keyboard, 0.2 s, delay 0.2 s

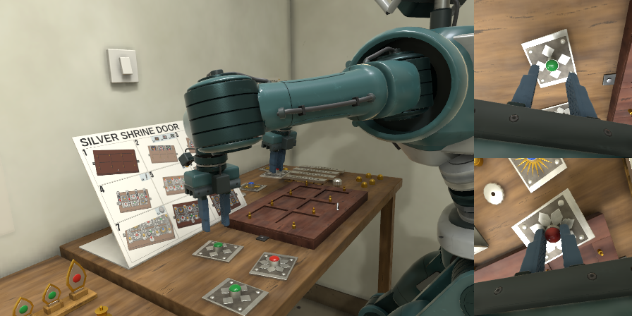R 114 270 1096, -12 98 15, 77 -1 64, 20. L -60 291 712, 1 100 1, 83 -1 56, 38. Base. Camera 359, -1 21 98, 100 5 0

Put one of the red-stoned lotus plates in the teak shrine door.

R> d4 f1 s47 e2 x20
